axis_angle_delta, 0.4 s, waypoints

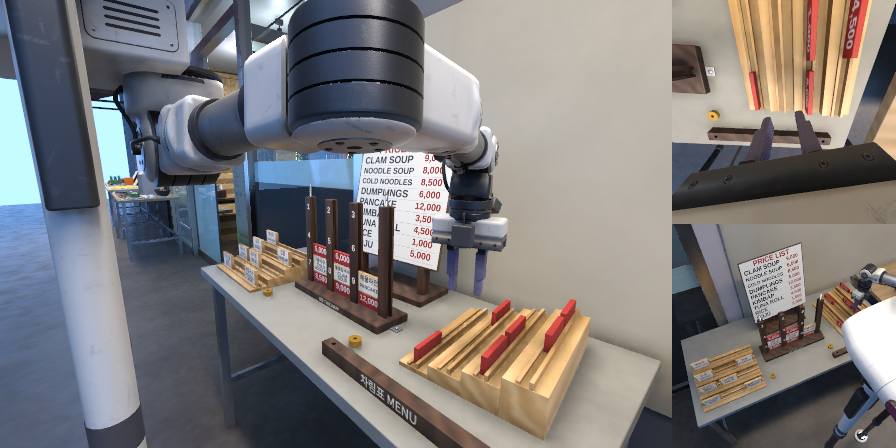R 626 -251 181, 0 0 -100, 29 -96 0, 31. Base. Camera 131 -537 391, 59 79 -18, 80 -60 -1

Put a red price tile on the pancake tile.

position: 1.5 -5.2 -5.6; rotation: -0.02 -0.07 -1.00 9.7
